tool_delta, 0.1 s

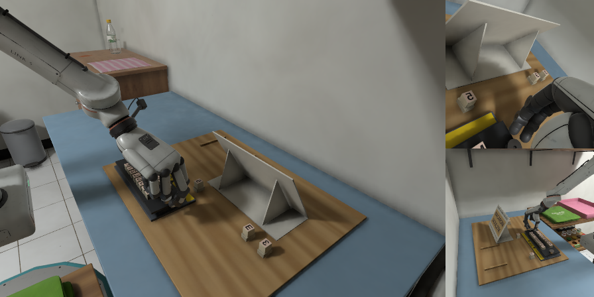R -147 453 547, 0 100 0, 91 0 -42, 33, tips 22 39 177, 34 94 178, 9 94 178, -14 57 94, -30 55 85. Base. Camera 511, 0 49 87, 100 0 0

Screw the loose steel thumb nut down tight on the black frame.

R500500502500500494492t500505500i500495500m500495500r500500500l500500500 B500500500
